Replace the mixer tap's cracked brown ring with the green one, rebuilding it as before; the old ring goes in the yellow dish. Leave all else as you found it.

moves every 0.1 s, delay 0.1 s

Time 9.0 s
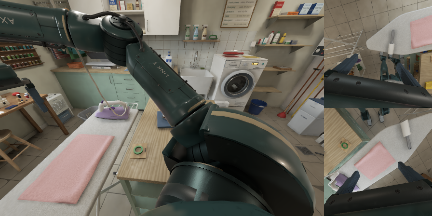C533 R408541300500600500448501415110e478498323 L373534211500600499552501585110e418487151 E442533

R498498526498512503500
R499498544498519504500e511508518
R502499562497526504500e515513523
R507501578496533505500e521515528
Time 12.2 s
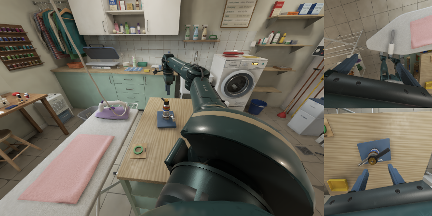C533 R509579425500600500489500599050e535531355 L373534211500600499552501585110e418487151 E442533

hold
R499502499500521500494
R498504497500541500500
R498505496500550500500
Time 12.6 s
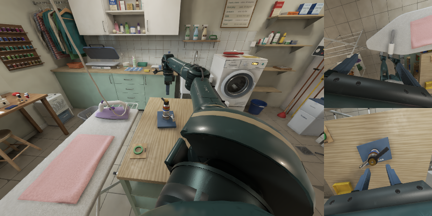C533 R509580425500600500518500598044e536532355 L373534211500600499552501585110e418487151 E442533

R498504497500551500500
R499504497500551500500
R499504497500551500500
R499504498500551500500
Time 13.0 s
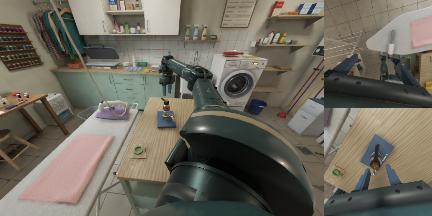C533 R508581423500600500580500561044e539533355 L373534211500600499552501585110e418487151 E442533

R499503498500551500500
R499503498500551500500
R499503498500551500500
R499504498500551500500
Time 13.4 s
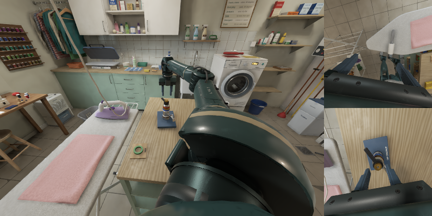C533 R508583422500600500599500490044e540534355 L373534211500600499552501585110e418487151 E442533

R499504498500551500500
R500504499500551500500
R500504499500551500500e501497500
R499504498500551500500
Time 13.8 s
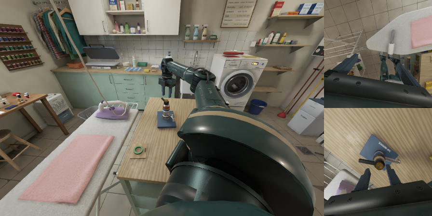C533 R508585422500600500566500425044e541534355 L373534211500600499552501585110e418487151 E442533

R499503498500551500500
R500504499500551500500
R499504499500551500500
R499504499500551500500
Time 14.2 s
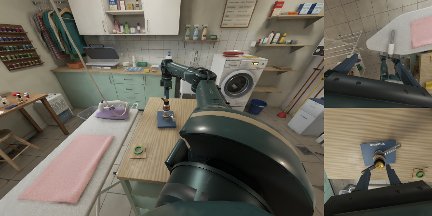C533 R507586421500600500498500400044e542534354 L373534211500600499552501585110e418487151 E442533

R500505499500550500500
R500507499500545500500
R500509499500538501500
R500510499500523501500
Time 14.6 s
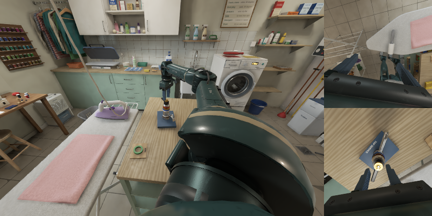C533 R507589421500600500437500422044e543535354 L373534211500600499552501585110e418487151 E442533

R500509500500508500489
hold
hold
hold
